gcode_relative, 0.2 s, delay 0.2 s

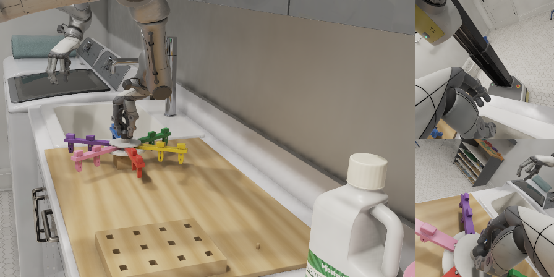R 547 32 116, 0 -1 -100, -33 94 -1, 20, tips 15 32 134, 25 67 135, 7 68 135, -11 63 132. L 445 487 185, 0 0 -100, 73 69 0, 38, tips 14 -23 134, 26 -77 136, 7 -77 136, -11 -43 71. Base. Camera 147 -1330 541, 42 86 -30, 90 -42 4

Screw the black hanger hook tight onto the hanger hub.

T1 G91 G1 X0.0 Y0.0 Z0.0 A0.0 B0.2 C-20.9 S5.2
